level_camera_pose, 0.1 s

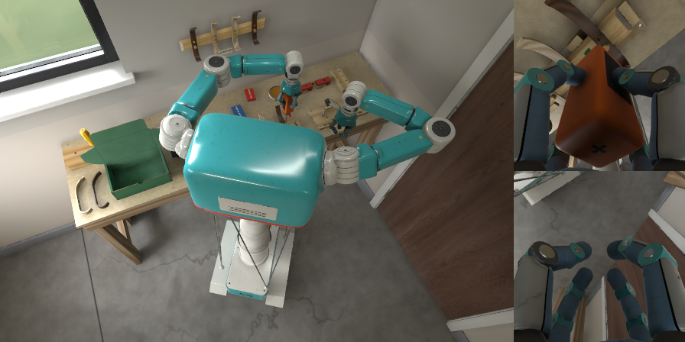R 347 1116 800, 0 100 0, 100 0 9, 24, tips 0 -18 123, 19 0 123, 0 19 123, -18 0 124. L 153 1156 984, 0 100 -1, 92 0 39, 35, tips 0 23 122, 24 0 122, 0 -25 122, -24 0 122. Base. Camera 1363, 1 88 48, 100 -1 0
R587779450500600500600500509024t500500500i500500500m500500500r500500500 L538789496500600499592500539035t500500500i500500500m500500500r500500500 B500500500

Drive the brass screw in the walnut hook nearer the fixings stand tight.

L538790496500600499592500539020t500465474i455500460m500546459r546500459
